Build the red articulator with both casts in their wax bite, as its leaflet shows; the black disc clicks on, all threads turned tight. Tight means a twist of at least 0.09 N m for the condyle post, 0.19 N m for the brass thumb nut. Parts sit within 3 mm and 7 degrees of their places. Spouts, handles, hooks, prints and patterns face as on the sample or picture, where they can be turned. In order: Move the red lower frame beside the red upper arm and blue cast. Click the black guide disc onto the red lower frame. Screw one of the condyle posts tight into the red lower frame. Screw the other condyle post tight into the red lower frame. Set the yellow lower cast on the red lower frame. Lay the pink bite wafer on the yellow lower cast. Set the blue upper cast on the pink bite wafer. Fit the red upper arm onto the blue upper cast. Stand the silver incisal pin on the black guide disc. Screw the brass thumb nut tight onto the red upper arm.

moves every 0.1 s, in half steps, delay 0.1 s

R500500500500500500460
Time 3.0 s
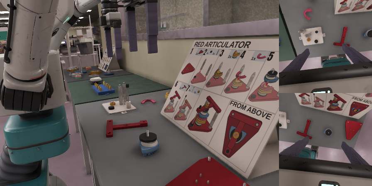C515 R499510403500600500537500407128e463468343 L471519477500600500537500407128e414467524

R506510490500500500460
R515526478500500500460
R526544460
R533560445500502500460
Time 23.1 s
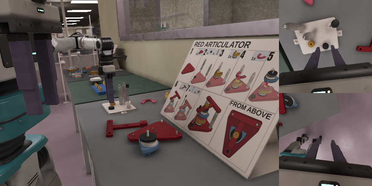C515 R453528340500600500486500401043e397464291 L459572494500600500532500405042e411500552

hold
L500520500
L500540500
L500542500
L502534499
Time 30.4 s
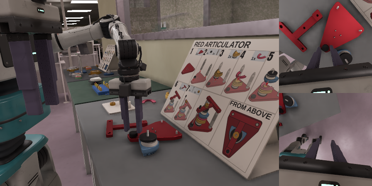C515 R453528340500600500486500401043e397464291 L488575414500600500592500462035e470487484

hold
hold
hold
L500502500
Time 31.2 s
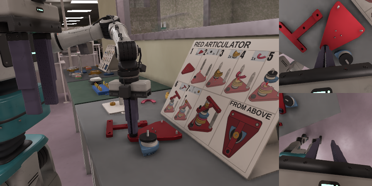C515 R453527340500600500486500401043e397464291 L488576414500600500592500462005e470488484

L500546500
hold
L500534500
L500520500
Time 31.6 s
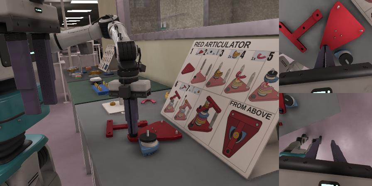C515 R453528341500600500486500401043e397464291 L488577414501600500592500462005e470487483

L500508500
L500496500500500500532
L502494499
hold
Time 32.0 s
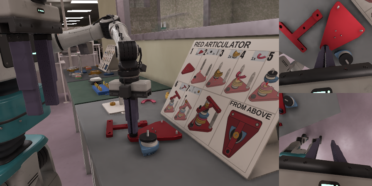C515 R454528340500600500486500401043e397464291 L488576414500600501592500462005e470487483

L500498500
hold
hold
L500502500
L500512500
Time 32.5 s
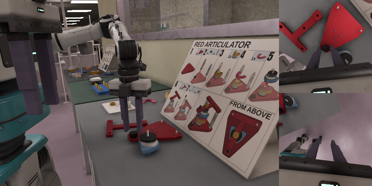C515 R453528340500600500486500401043e397464291 L488576414500600500592500462037e470487484

L500520500500500500483
L500514500
hold
hold
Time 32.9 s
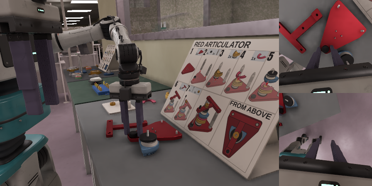C515 R453528340500600500486500401043e397464291 L488578414500600500592500462037e470488483

hold
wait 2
L500496500
L500492500500500500490
hold
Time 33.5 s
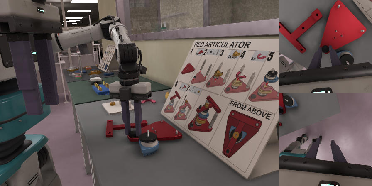C515 R453528340500600500486500401043e397464291 L488578414500600500592500462028e470488483

hold
hold
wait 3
L500502500
L500504500499500498512
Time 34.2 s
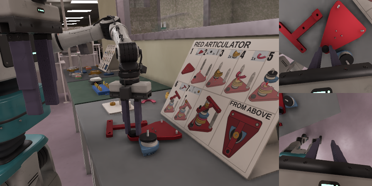C515 R453528340500600500486500401043e397464291 L488578414499600500592501462027e470488484

L500504500
hold
hold
hold
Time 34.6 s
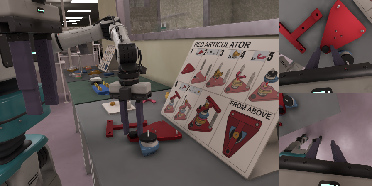C515 R453528340500600500486500401043e397464291 L488578414500600500592500462039e470488484

L500500500
L500498500500500500494
L500482504
L496462514e493474516
L492450539500496500500e486464540
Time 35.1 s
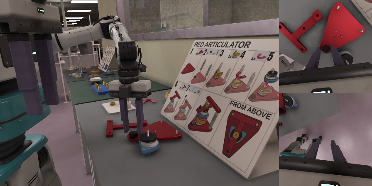C515 R453528340500600500486500401043e397464291 L488576415500600500592500462039e470488484

L486450565501494502500e479466565
L482454583501492502500
L482460590500490500500
L481464593501490502500
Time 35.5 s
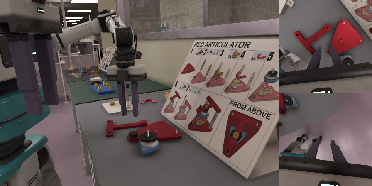C515 R453528340500600500486500401043e397464291 L485565430501600500594499466033e465480497

L479466594501490502500
L480468596501490502500e447492582
L480472596501490502500e441494579
L480472596503488501500
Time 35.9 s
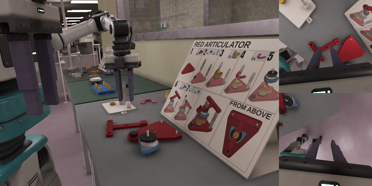C515 R453528340500600500486500401043e397464291 L481557451500600499596499474033e455478518

L480472596503488501500
L482472595501490502500
L480472596501490502500
L481472598503490501500
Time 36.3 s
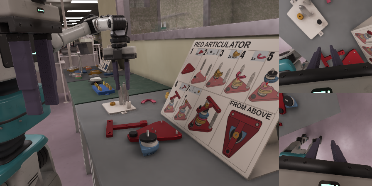C515 R453528340500600500486500401043e397464291 L477551472500600499598500482033e440481535

L481474598503490501500
L481478598503490501500
L482486599503488501500
L483500597501490502500
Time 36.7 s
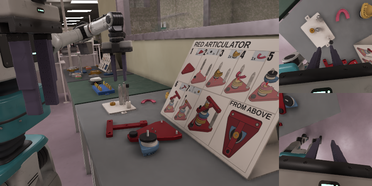C515 R453528340500600500486500401043e397464291 L473546493501600499599499490033e424488547

L482516588501492502500
L487530560503494501500
L494534531503496501500
L499522510
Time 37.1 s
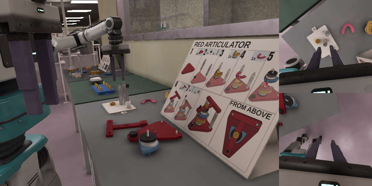C515 R453528340500600500486500401043e397464291 L470550509500600499600500495033e411498552

L501508502
hold
hold
L502522499
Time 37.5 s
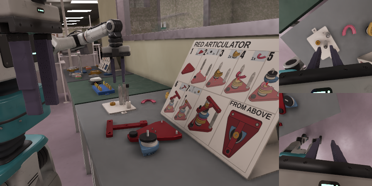C515 R453528340500600500486500401043e397464291 L470552509500600500600500496033e410499552

L502544499
L501558502
L501564502
L500556500
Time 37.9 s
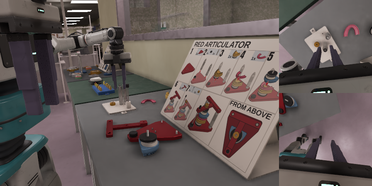C515 R453528340500600500486500401043e397464291 L470562510499600500600501496033e410500553

L499540498
L499520498
L500506500
hold
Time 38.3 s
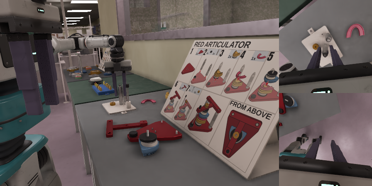C515 R453528340500600500486500401043e397464291 L470570509500600500600500496033e409501553

L500500500500500500482
hold
hold
hold
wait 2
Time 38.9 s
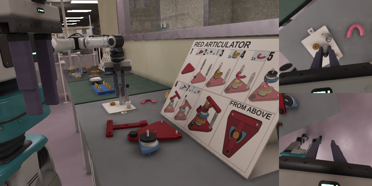C515 R453528340500600500486500401043e397464291 L470570509500600500600500496020e409502553

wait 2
L498482492
L496466480
L492460449502498499500
L490464421500494500500e545462486
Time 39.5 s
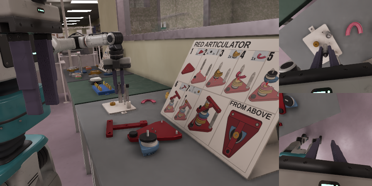C515 R453528340500600500486500401043e397464291 L470565506500600500600500496020e410501553

L496470406500492500500
L505476401499490498500
L514482398498490501500
L527484400498490501500
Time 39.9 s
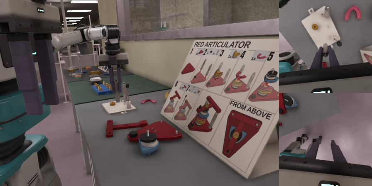C515 R453528340500600500486500401043e397464291 L469559485500600501600500502020e423491548

L539488405497488499500e585448434
L550488408497490499500
L557488413
L563488417
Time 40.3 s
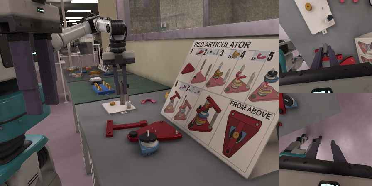C515 R453528340500600500486500401043e397464291 L477556465499600501600501509020e442480533

L569488423
L573490425499496498500
L576490428499492498500
L578490431499488498500e543494417
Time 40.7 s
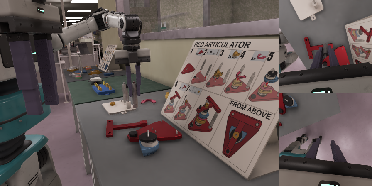C515 R453528340500600500486500401043e397464291 L492554447499600501599501512020e456476515

L578490431498484497500e536496413
L578490431500482496500
L576492430501482497500
L575496429499482498500
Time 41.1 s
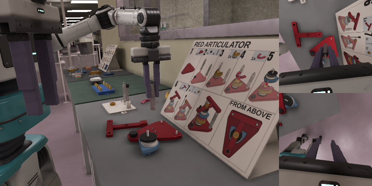C515 R453528340500600500486500401043e397464291 L509552431499600500597500524020e465476495

L569504427499484498500
L561510429501490497500
L544520448501494497500
L526526469
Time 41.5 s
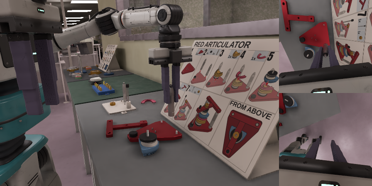C515 R453528340500600500486500401043e397464291 L522553415499600500594501533020e469483470

L513518490
hold
L501500502
hold
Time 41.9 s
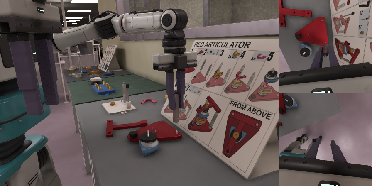C515 R453528340500600500486500401043e397464291 L524557412500600500594500534020e469487463

L500502500
L501518502
L501534502
L503538501e501512502
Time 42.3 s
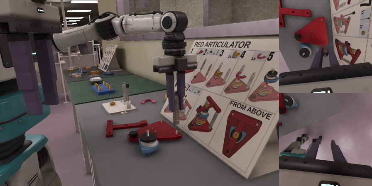C515 R453528340500600500486500401043e397464291 L524559412500600500594500534020e469488463

L500532500
L499524498
L500520500
hold
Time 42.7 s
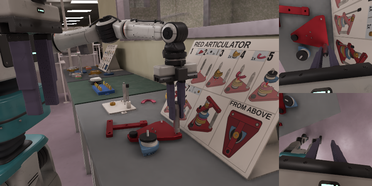C515 R453528340500600500486500401043e397464291 L524566412500600500594500534020e470491463

hold
hold
L500502500500550500500
L500502500500600500500
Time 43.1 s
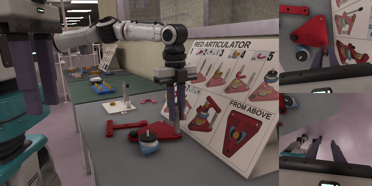C515 R453528340500600500486500401043e397464291 L524567412500600500596500529020e470491464

L502502499500616500500e501506497
L502502499500616500500
L502502499502618499500
L502502499502618499500e500504500
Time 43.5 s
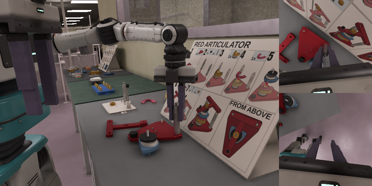C515 R453528340500600500486500401043e397464291 L524567412500600500584500445020e470493464

L502502499500618500500
L502502499500618500500
L502502499500618500500e498502501
L502502499500618500500
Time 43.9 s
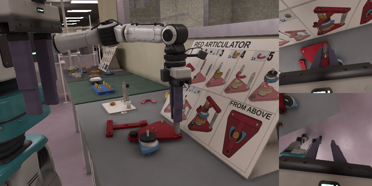C515 R453528340500600500486500401043e397464291 L524567412500600500509500400020e470495464

L502502499502618499500
L502502499500618500500
L502502499500618500500e497500504
L500502500499618498500
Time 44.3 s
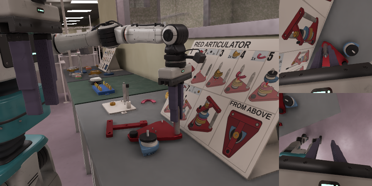C515 R453528340500600500486500401043e397464291 L524567412500600500428500431020e470496464

L502502499500618500500
L502502499500618500500e501502497
L500502500499618498500
L500502500499620498500
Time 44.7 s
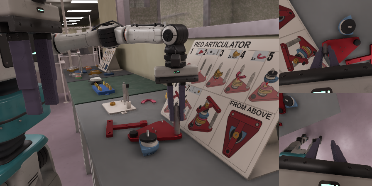C515 R453528340500600500486500401043e397464291 L524567412500600500401500513020e470496464

L502502499500618500500
L502502499500618500500e498502501
L500502500500618500500
L500502500500618500500
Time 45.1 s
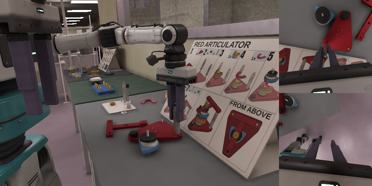C515 R453528340500600500486500401043e397464291 L524567412500600500448500586020e471497465

L500502500500618500500e501502502
L500504500500610500510
L500504500500570500508
hold
